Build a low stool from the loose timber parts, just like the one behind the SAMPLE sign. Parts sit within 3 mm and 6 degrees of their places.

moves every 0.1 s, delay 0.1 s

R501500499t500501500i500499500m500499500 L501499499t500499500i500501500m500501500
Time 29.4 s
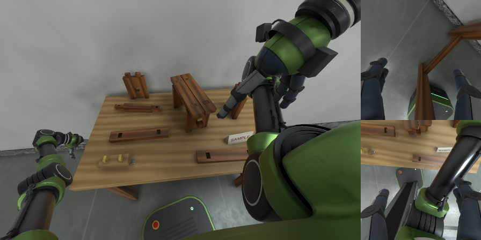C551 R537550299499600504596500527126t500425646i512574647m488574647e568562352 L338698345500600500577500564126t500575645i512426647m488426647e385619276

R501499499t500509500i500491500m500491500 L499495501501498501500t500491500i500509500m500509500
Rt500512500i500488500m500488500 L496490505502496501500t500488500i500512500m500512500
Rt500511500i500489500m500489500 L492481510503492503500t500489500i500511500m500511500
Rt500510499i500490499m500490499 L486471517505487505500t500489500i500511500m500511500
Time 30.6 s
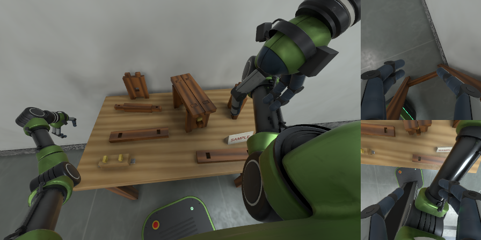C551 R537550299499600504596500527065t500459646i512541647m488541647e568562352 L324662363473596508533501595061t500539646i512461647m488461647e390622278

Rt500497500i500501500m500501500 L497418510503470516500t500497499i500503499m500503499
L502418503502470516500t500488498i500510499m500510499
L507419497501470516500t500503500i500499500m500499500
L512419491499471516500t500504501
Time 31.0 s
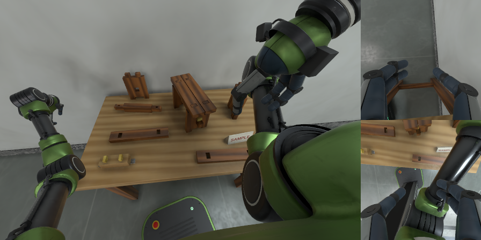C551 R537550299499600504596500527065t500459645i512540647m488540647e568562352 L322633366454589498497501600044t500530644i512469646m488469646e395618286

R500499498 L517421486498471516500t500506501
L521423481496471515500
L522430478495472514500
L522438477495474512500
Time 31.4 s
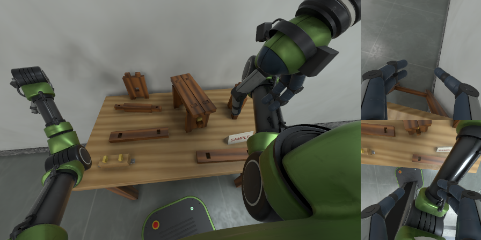C551 R537550299499600504596500527066t500458645i512541647m488541647e568562352 L326611362445581482470500595053t500536645i512465646m488465646e399614291

L519451479495479510500
L516464483496484507500
L510478488497490505500
L505488493
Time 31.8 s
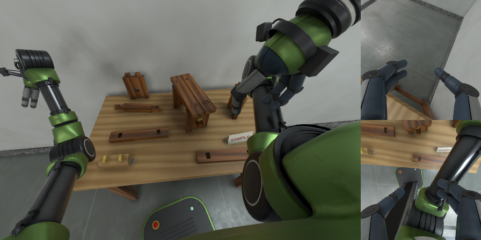C551 R537549299499600504596500527066t500458645i512541647m488541647e568561352 L332596356442574467450500586054t500536645i512465646m488465646e403608298

L502495496
hold
hold
hold
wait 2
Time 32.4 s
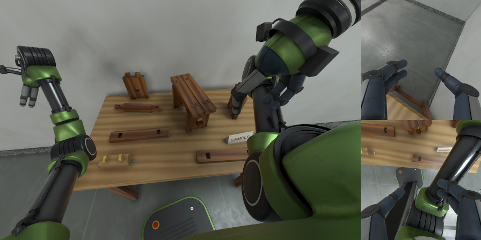C551 R537549299499600504596500527066t500458645i512541647m488541647e568561351 L333594354442573464447500585054t500536645i512465646m488465646e404607299

R500499498 L500499498
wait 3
B500499499
B502491493
R501500498 B505478483
B508464472
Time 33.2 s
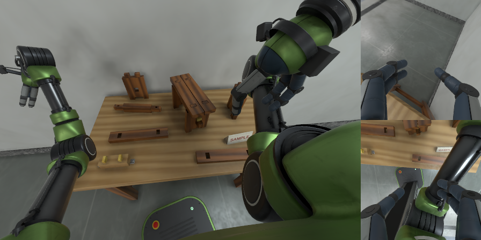C551 R537549299500600504596499527066t500458645i512541647m488541647e569561352 L333594354442573464447500585054t500536645i512465646m488465646e405607299

B510452463
B511444457
B512442455
B511445456
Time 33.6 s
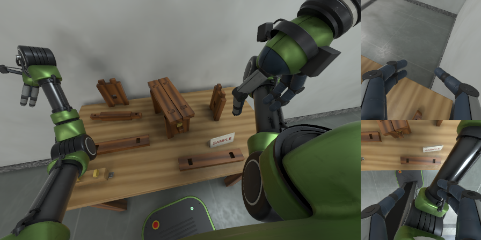C551 R538550299499600504596500527066t500458645i512541647m488541647e569562351 L334594355442573464447500585054t500536645i512465646m488465646e405607299

B510451461
B508461469
B505474479
L497501497500500499500 B502488490
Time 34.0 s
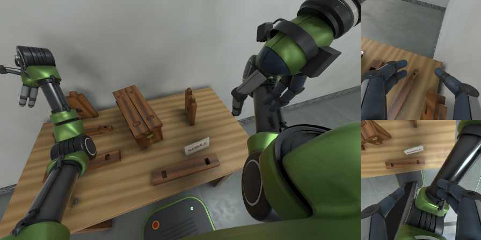C551 R537550298499600504596500527066t500458645i512541647m488541647e567561351 L333593354442573464447500585054t500536645i512465646m488465646e403607298

L496501496
hold
hold
hold
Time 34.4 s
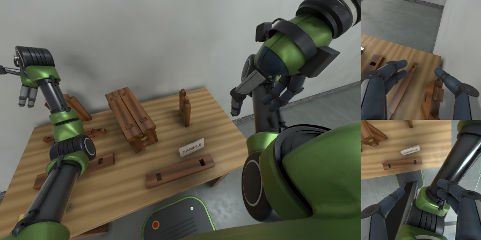C551 R537549298499600504596499527066t500458645i512541647m488541647e567561352 L333594354442573464447500585054t500536645i512465646m488465646e404607299

hold
hold
hold
hold
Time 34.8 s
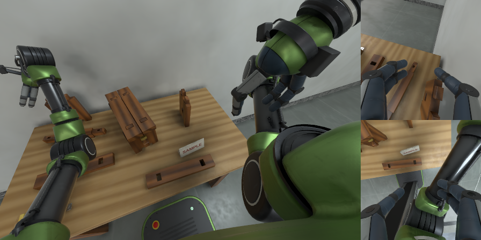C551 R537550298499600504596500527066t500458645i512541647m488541647e568561351 L333594354442573464447500585054t500536645i512465646m488465646e404607298

L505500502500501500500
L513500507500503500500
L526501515500505500500
L536503522500507500500
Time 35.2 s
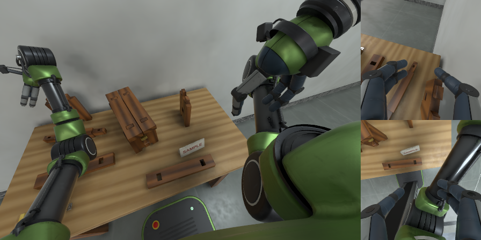C551 R537549298499600504596500527066t500458645i512541647m488541647e568561351 L334594355442573464448500585054t500536645i512465646m488465646e405607299

L548507530500509500500
L555512535500511500500
L555516535500511500500
L549518531501511500500
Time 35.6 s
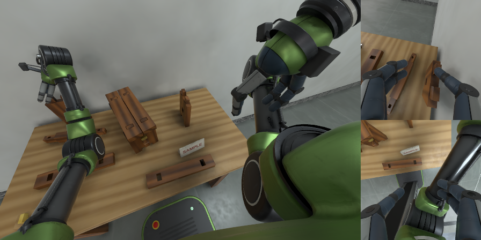C551 R537549298499600504596500527066t500458645i512541647m488541647e568561351 L347596364439573469456500590054t500536645i512465646m488465646e412609301

L537517523501508499500
L526515515500506499500
L515509508
L507505504500502500500
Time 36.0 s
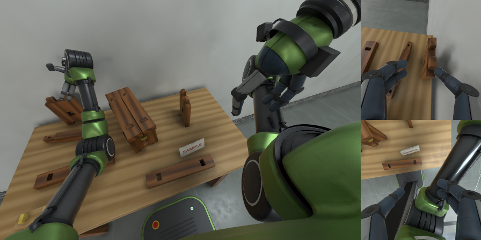C551 R537549298499600504596500527066t500458645i512541647m488541647e568561351 L361601373436573476465500594054t500536645i512465646m488465646e420612302

hold
L500500499
hold
hold
L499500501
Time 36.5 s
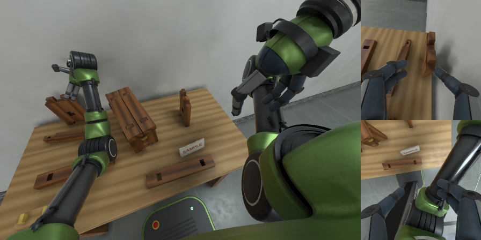C551 R537549298499600504596500527066t500458645i512541647m488541647e568561351 L363603374436573477466500594054t500536645i512465646m488465646e421612302

L497501503t500496500i500503500m500503500
L494502508t500498500i500502500m500502500
L491504510t500495499i500504500m500504500
L487508510t500501500i500500501m500500501
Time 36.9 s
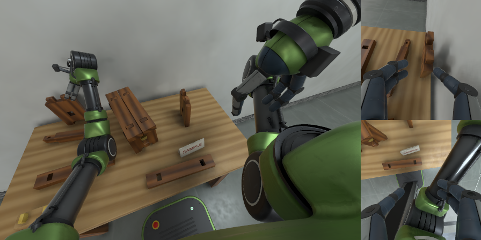C551 R537549298499600504596500527066t500458645i512541647m488541647e568561351 L362603376436573477466500594050t500534645i512467646m488467646e421611302

L484513506t500501500
L480519501i500499500m500499500
L477523495
L475527492
